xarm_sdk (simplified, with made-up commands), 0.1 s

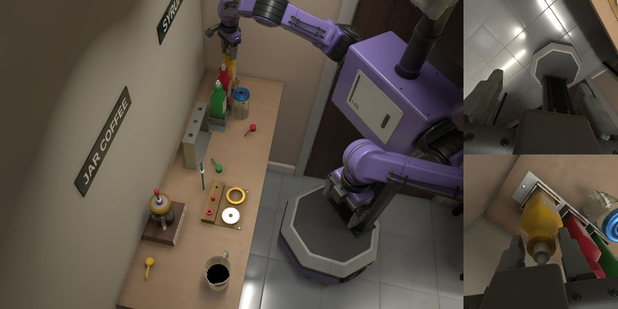R 290 -629 209, 1 0 -100, -15 99 0, 46. L 409 224 410, 0 0 -100, 0 -100 0, 94. Base. Camera 872 484 1280, -27 -50 -82, -89 46 1
right.set_servo_cartesian([290.5, -629.1, 208.5, 179.9, 0.4, -171.2])
right.set_gripper_position(412)
left.set_servo_cartesian([409.1, 223.5, 410.1, 180.0, 0.0, 0.0])
left.set_gripper_position(850)
base.move(0.0, 0.0, 0.0)

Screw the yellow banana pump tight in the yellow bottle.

right.set_servo_cartesian([289.7, -628.6, 207.4, 180.3, 0.0, -150.2])
left.set_servo_cartesian([409.1, 223.3, 410.0, 180.0, -0.1, 0.0])
